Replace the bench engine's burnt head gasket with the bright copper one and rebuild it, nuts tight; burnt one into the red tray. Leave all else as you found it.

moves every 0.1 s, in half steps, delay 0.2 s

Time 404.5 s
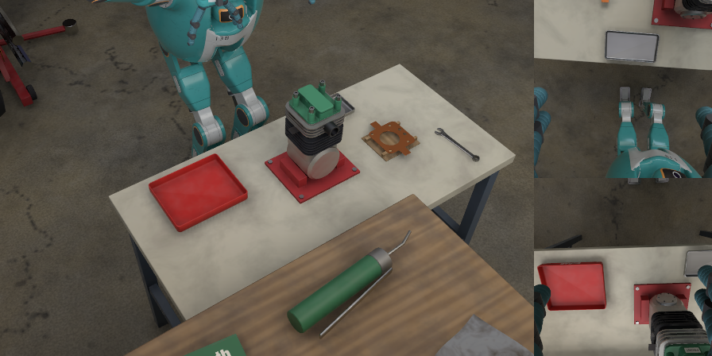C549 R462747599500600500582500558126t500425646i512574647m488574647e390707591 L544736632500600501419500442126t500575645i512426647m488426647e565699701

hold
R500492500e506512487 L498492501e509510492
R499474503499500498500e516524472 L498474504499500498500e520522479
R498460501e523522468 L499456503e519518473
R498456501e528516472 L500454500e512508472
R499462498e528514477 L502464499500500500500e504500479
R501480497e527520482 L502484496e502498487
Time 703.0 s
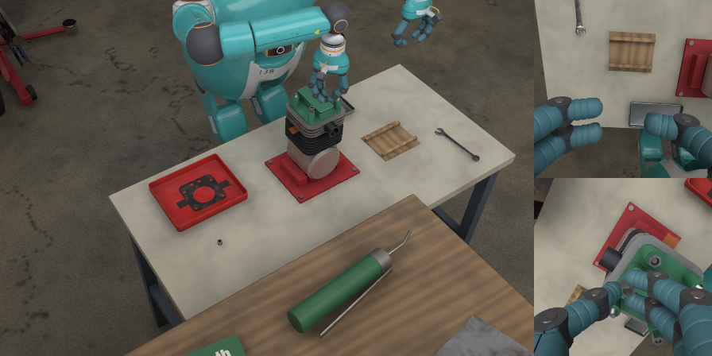C549 R540761550499600500404499529001t500491645i512510646m488508646e468707530 L597756599500600500418500443032t500525629i512476630m488476630e619713669

R515516519502486499500
R504520507
R500514500
hold
hold
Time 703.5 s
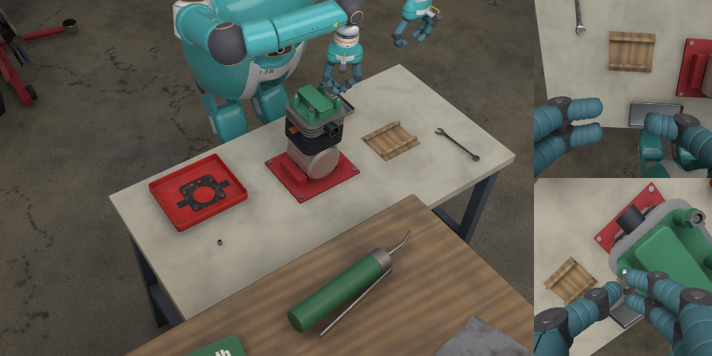C549 R547763560499600501400499508001t500491645i512510646m488508646e478710533 L597756599500600500418500443032t500525629i512476630m488476630e619713669

hold
R500502500
R502508499
R503510501
R503510501
R502510499e500498500
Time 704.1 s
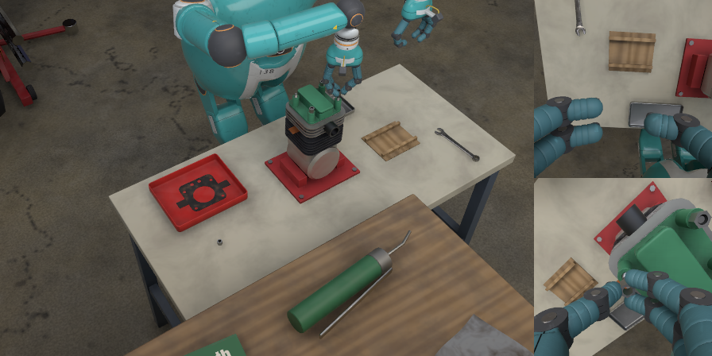C549 R547765560500600501400500508001t500491645i512510646m488508646e478711532 L597756599500600500418500443032t500525629i512476630m488476630e619713669

R500512500
R500510500499500498500
R500512500
R500510500
R500510500
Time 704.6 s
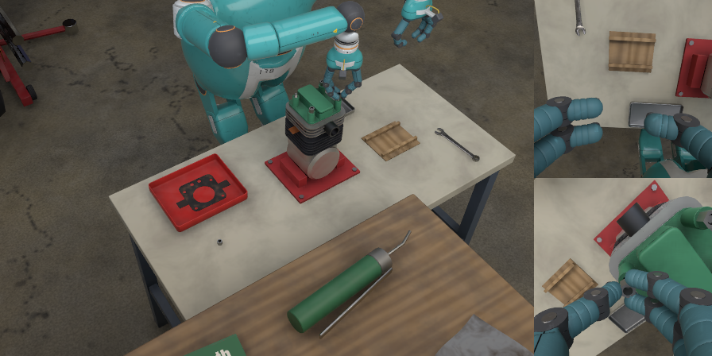C549 R548768560500600500400500508001t500491645i512510646m488508646e478711532 L597756599500600500418500443032t500525629i512476630m488476630e619713669

R500500500
hold
hold
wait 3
R501500497500546500500
R501500497500592500500e500486504
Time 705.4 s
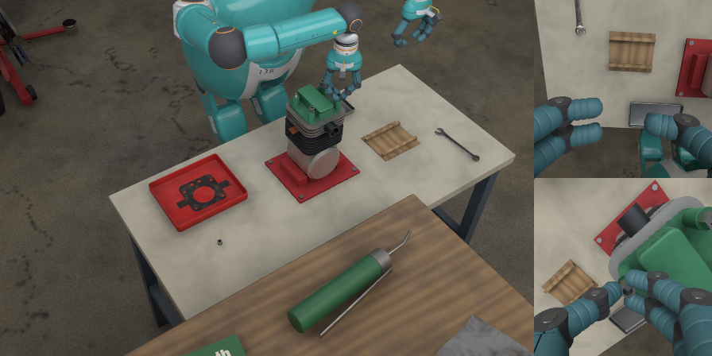C549 R547769560500600500400500508001t500491645i512510646m488508646e478711532 L597756599500600500418500443032t500525629i512476630m488476630e619713669

R500500496500610500500e498478508
R498500497500612500500
R498500497500612500500e494476510 Le500500500
R496502498500612500500
R497500499500612500500e494476510
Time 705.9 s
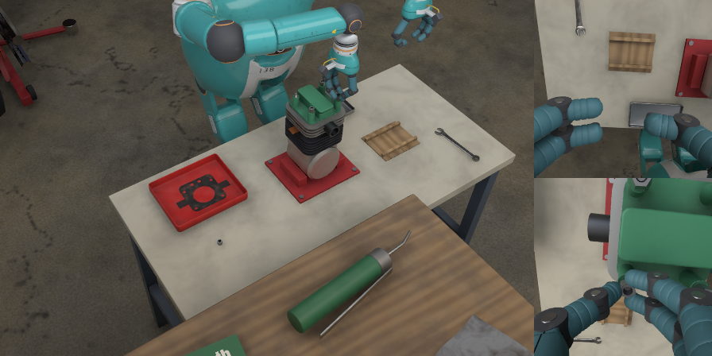C549 R547769559500600500440500580001t500491645i512510646m488508646e477708533 L597756599500600500418500443032t500525629i512476630m488476630e619712670

R497500499500612500500
R496500500500612500500e494472513
R497500502500612500500
R498500504500612500500e496474514
R498500504500612500500
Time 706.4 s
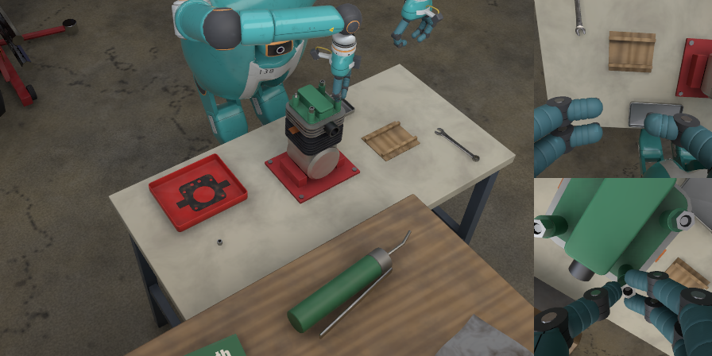C549 R546769558500600500538500593001t500491645i512510646m488508646e475701536 L597756599500600500418500443032t500525629i512476630m488476630e619712669

R498500504500612500500e502472520
R499502505500612500500
R499500505500612500500e501470522
R500500504500612500500
R501502506500612500500e506470527
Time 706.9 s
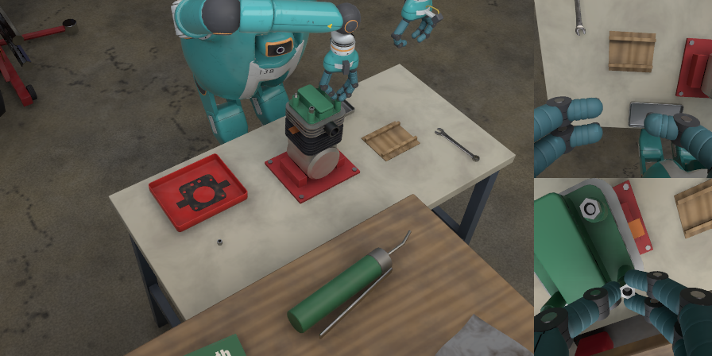C549 R545769559500600500600500504001t500491645i512509645m488508646e475693541 L597756599500600500418500443032t500525629i512476630m488476630e619712669

R501502506500612500500
R503500505500612500500
R503500505500612500500
R503502505500612500500e505494509
R505502504500612500500e504502500
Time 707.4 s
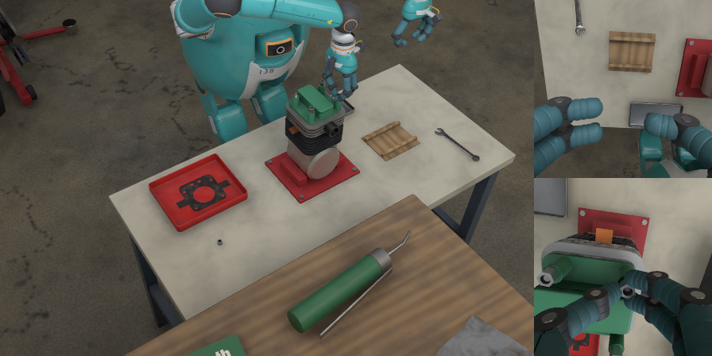C549 R546769560500600500563500422001t500491645i512510645m488508646e476687546 L597756599500600500418500443032t500525629i512476630m488476630e619712669

R505500504500612500500e503504498
R505500501500612500500e505506497
R505502501500612500500
R504502500500604500500
R503500501500566500500
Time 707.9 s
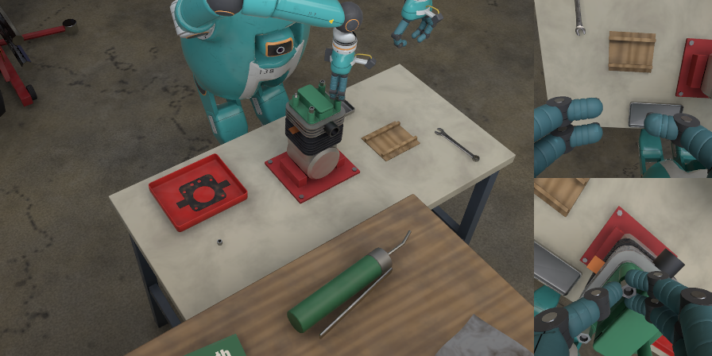C549 R547769560500600500456500410001t500492645i512510646m488509646e477686548 L597756599500600500418500443032t500525629i512476630m488476630e619712669

hold
R501502502500504500500
hold
hold
Rt500505498i500495499m500495498
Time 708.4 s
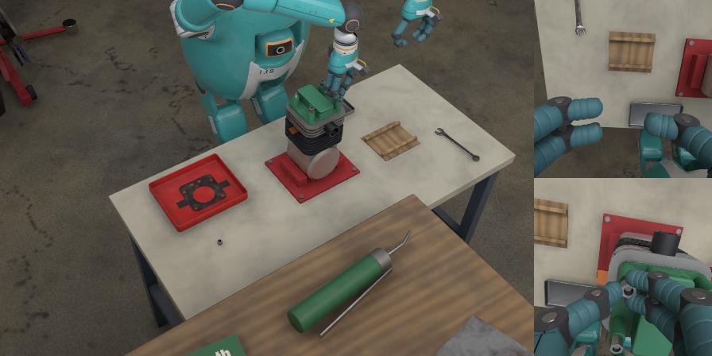C549 R547769560500600500431500428001t500492645i512510646m488509646e478684550 L597756599500600500418500443032t500525629i512476630m488476630e619712669

R501500502500496500500t500502499i500498499m500498499
R501500502500492500500t500499500i500501500m500501500
R499502503500484500500t500498500i500502500m500502500
R499502503502446499500t500496500i500503500m500503500
R498502501503406501500t500495500i500504500m500504500e495524475
R499500498500386500500t500494500i500504500m500506500
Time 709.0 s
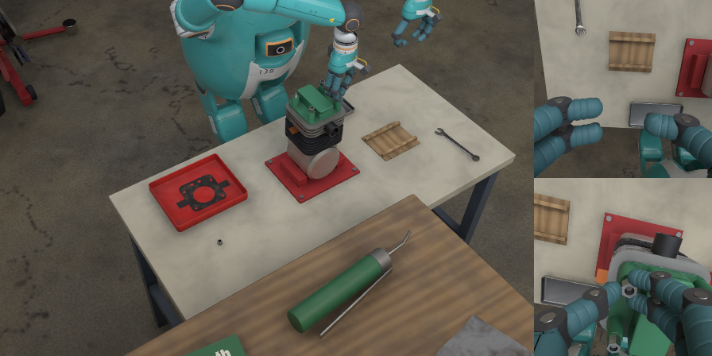C549 R547769561500600500439500421004t500490645i512513646m488510646e478685550 L597756599500600500418500443032t500525629i512476630m488476630e619712669

R499498498499384498500i500504500m500507500
R501500497500384500500i500502500e496530472
R500500496500382500500i500499500m500504500
R498500497500382500500m500501500e494526478
R496502498500384500500m500499500
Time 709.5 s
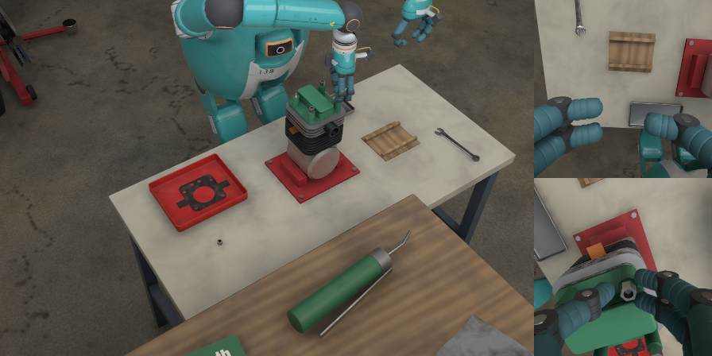C549 R547769561500600500537500407017t500484645i512518646m488517646e476692542 L597756599500600500418500443032t500525629i512476630m488476630e619712669

R499500498500384500500m500498500e499526482
R499500498500382500500
R501500497500382500500e498524485
R500500496501384502500
R500500496500384500500
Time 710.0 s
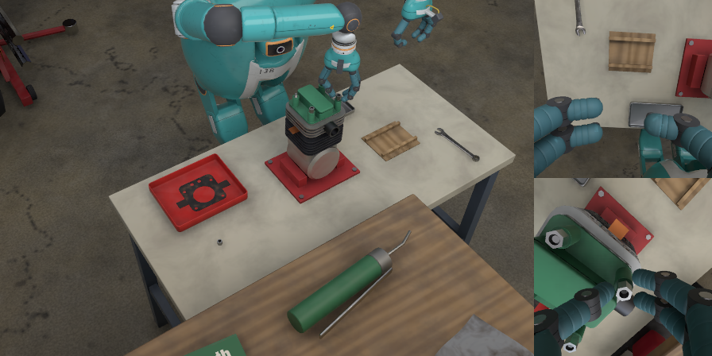C549 R546769560500600500599500490016t500484645i512516646m488517646e476700537 L597756599500600500418500443032t500525629i512476630m488476630e619712670

R501500497500382500500e502526487
R502500499500382500500
R502500499500382500500e505520493
R502500499500382500500
R502500499500384500500
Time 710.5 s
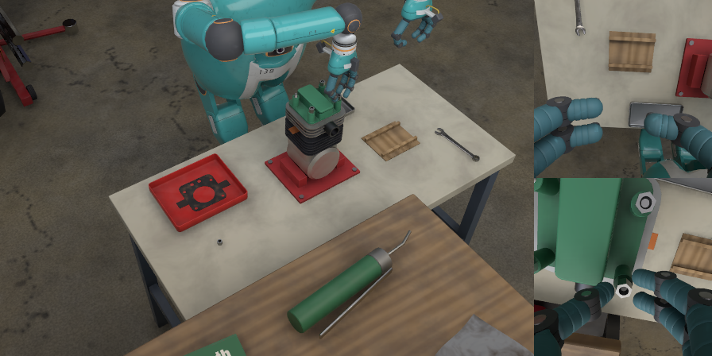C549 R547769559500600500556500583016t500484645i512516646m488516646e476707533 L597756599500600500418500443032t500525629i512476630m488476630e619712669

R502502499500384500500e502522492
R502500499500382500500
R501500502500382500500e507518496
R501500502500382500500t500503500i500496500m500497500
R501500502500382500500t500504500m500496500e507520496
